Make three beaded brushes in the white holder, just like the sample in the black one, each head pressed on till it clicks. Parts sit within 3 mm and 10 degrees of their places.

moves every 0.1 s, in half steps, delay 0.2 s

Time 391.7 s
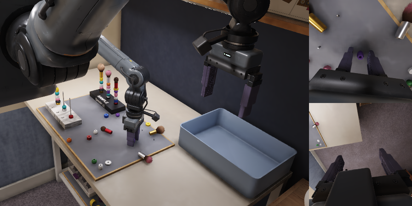C529 R543578395500600500563500422094e502492333 L490694508500600500464500407038e435582531

L500500500498500499475
hold
hold
hold
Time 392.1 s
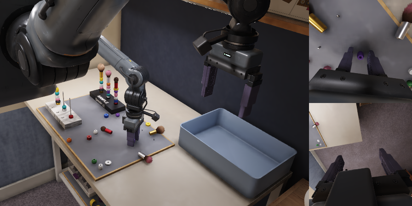C529 R543578395500600500563500422094e502492333 L490694508501600500464500407038e434582532

hold
hold
hold
hold
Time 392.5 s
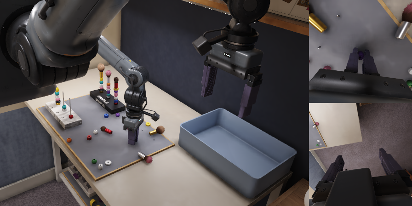C529 R543578395500600500563500422094e502492333 L490694508501600500464500407016e434582532

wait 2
L496484503
L487468507
L463456521
L439452533
L423450540
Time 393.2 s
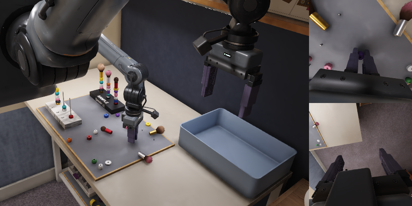C529 R543578395500600500563500422094e502492333 L489690509501600500464500407016e433580534

L420454543
L420456543
L417456544e422456544
L417456544e418456537
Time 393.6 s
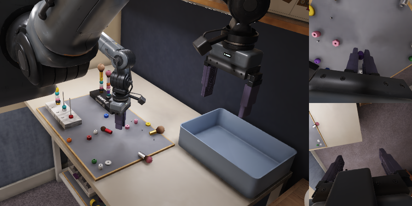C529 R543578395500600500563500422094e502492333 L471678518501600500464500407016e413570550

L417456544
L415458543
L417458544
L414462544
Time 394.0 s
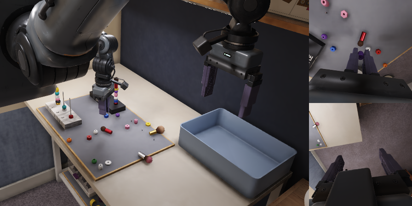C529 R543578395500600500563500422094e502492333 L455669527501600500464500407016e398563556

L413468546
L412474545
L411478547
L408486548
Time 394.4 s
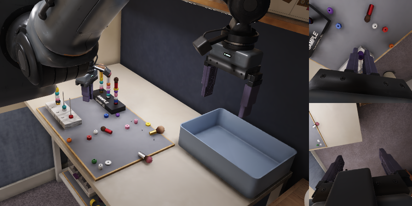C529 R543578395500600500563500422094e502492333 L434660538501600500464500407016e369556558

L411492547502500501500
L423496540
L439498533
L464500519
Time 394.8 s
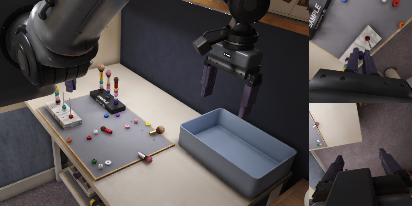C529 R543578395500600500563500422094e502492333 L416657548501600500464500407016e351554554

L487500507
L499500502
hold
hold
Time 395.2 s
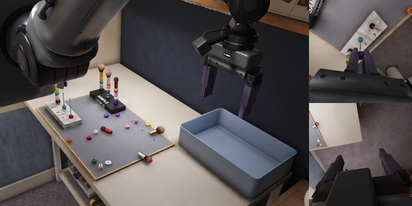C529 R543578395500600500563500422094e502492333 L408657552501600500464500407016e342553550

hold
L502514501
L502528501
L500528500
L500524500498500499500
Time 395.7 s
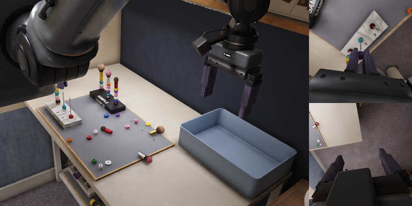C529 R543578395500600500563500422094e502492333 L408658552500600500464500407016e343554550

L500530500
L500540500
L500554500e528510511
L500564500
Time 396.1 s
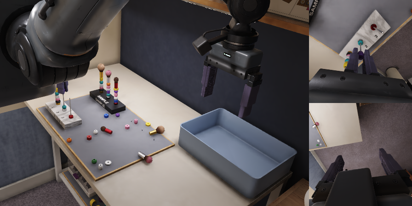C529 R543578395500600500563500422094e502492333 L408666552501600499464500407016e346556551

L502556501
L498542499500500500522
L498522499
L500506500
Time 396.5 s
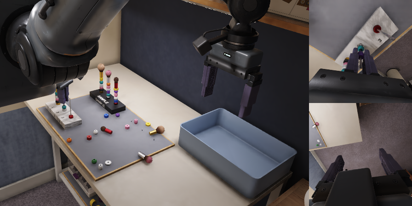C529 R543578395500600500563500422094e502492333 L408677552501600499464499407016e352558553

hold
hold
hold
hold
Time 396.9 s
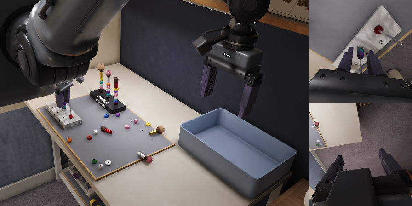C529 R543578395500600500563500422094e502492333 L408680552500600499464499407038e353560554

hold
L500478500
L500452500
L500426500
L505410496
L519418478500494500500
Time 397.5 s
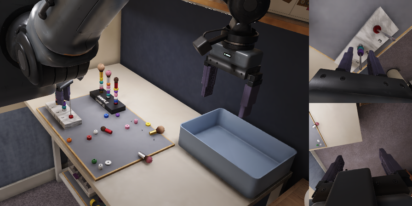C529 R543578395500600500563500422094e502492333 L408673552501600499464500407038e348556552

L536438456500488500500
L552462433499484502500
L562480420499480502500e578498529
L566494415500480500500e593498530
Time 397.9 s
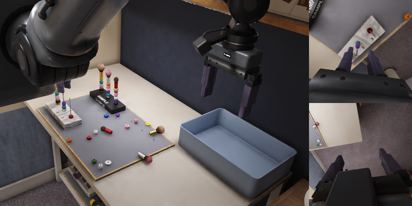C529 R543578395500600500563500422094e502492333 L413657546501600500470500405038e349554553

L566498415500480500500
L566500413500478500500
L568500412500476500500
L567502414500478500500
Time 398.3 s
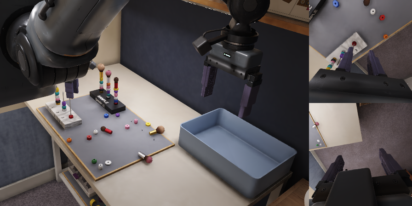C529 R543578395500600500563500422094e502492333 L426655529500600500483500401038e366554558

L566504415500478500500
L566510415500478500500e625520479
L566518415498478499500e627510467
L563530418500480500500e622510459
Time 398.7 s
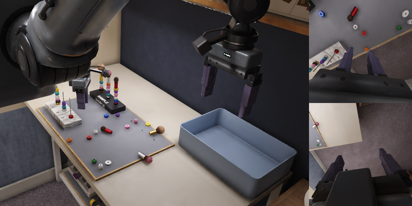C529 R543578395500600500563500422094e502492333 L442656508500600501502501400038e400560556

L560540423500480500500e606528451
L556552426500480500500e589546446
L554560429500482500500e576550444
L552566433500484500500
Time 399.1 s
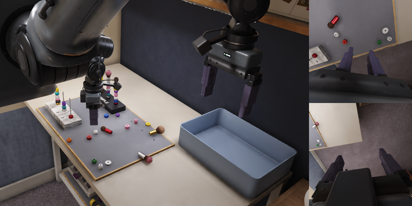C529 R543578395500600500563500422094e502492333 L455662492500600501516501401038e420563548

L546568441500484500500
L535566453498488499500
L523558469498494499500e512548466
L511536488501496498500e501534482
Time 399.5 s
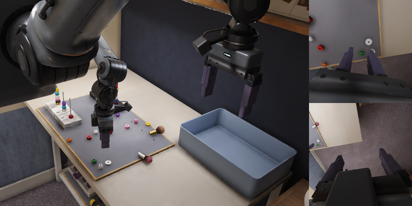C529 R543578395500600500563500422094e502492333 L466676477499600501529501404038e435575535

L505512496e496516495
Le497502501
L499500502
hold
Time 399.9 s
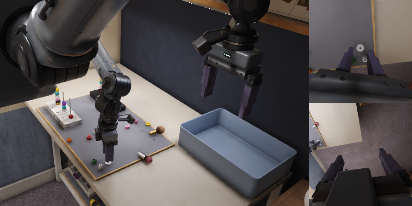C529 R543578395500600500563500422094e502492333 L469685473500600500532500405038e436582529

hold
L500514500
L500528500
L498536499
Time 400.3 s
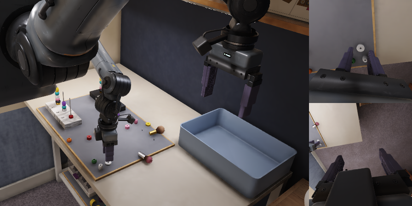C529 R543578395500600500563500422094e502492333 L469685473500600500532500405038e436583529

L500538500497500501500
L498526499
L498512499
L500504500
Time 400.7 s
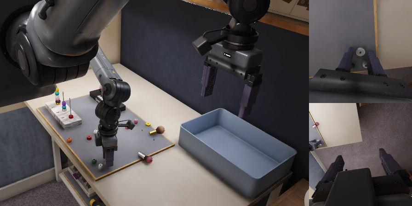C529 R543578395500600500563500422094e502492333 L469692473500600500532500405038e435586528

hold
L500500500500500500481
hold
hold
hold
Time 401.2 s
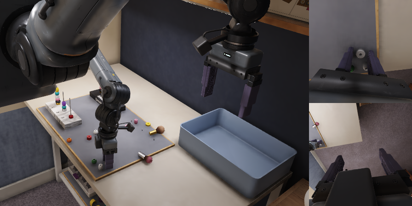C529 R543578395500600500563500422094e502492333 L469694473499600499532500405038e435587527

hold
hold
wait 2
L498486504
L494470511501502498500
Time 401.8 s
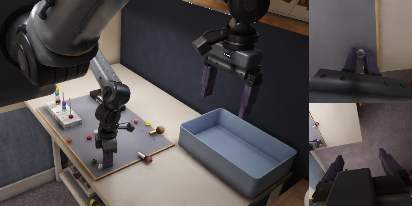C529 R543578395500600500563500422094e502492333 L469694473499600499532500405023e435587527

L478458531500508500500
L462454550500514500500
L449454564500516500500
L444456570501518503500
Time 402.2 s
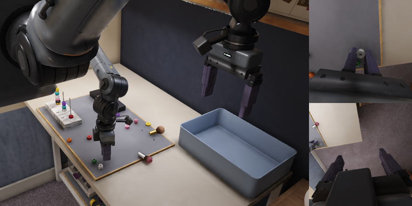C529 R543578395500600500563500422094e502492333 L464685479500600500527500404023e430581535

L442456573501518503500
L444458574500518500500e429446555
L445458572500518500500e422446551
L445456572500518500500
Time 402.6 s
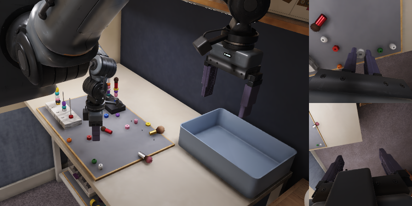C529 R543578395500600500563500422094e502492333 L453677493500600500515500401023e420573546

L443458571500518500500
L442458573499518502500
L444460574499518502500
L444462574502518501500
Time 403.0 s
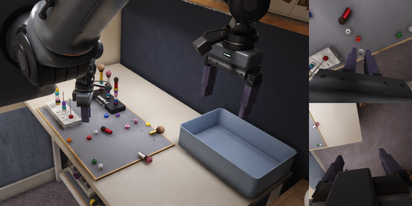C529 R543578395500600500563500422094e502492333 L441667509500600500501500400023e400562556

L441466575502520501500
L440472577500520500500e391468495
L439478578500520500500
L439484578500520500500
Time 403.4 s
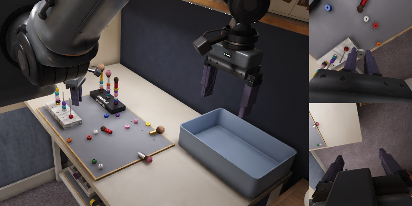C529 R543578395500600500563500422094e502492333 L428659526500600500486500401023e376554559

L437490577502520501500
L440496577502520501500
L450498566500516500500
L462500550500512500500
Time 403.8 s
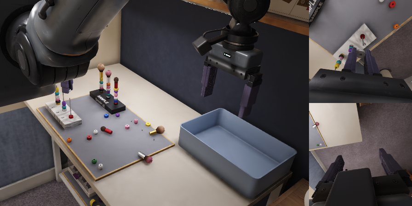C529 R543578395500600500563500422094e502492333 L415656543500600500471500404023e353551554

L478500527
L493500510
L499500502502502501500
hold
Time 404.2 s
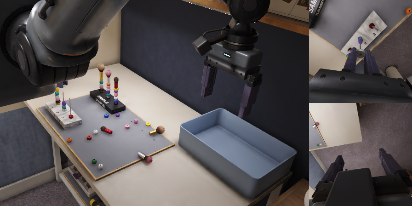C529 R543578395500600500563500422094e502492333 L408655552500600500465500407023e343551550

hold
hold
L500518500
L500534500497500501500
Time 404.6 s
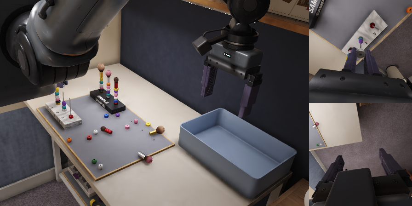C529 R543578395500600500563500422094e502492333 L408655553500600501464501407023e343551550

L500536500
L500532500
L500540500
L500550500
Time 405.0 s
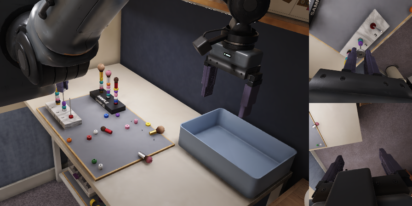C529 R543578395500600500563500422094e502492333 L408662553499600500464499407023e346552551

L500554500e519522506
L500548500500500500515e511524504
L500528500
L502508501
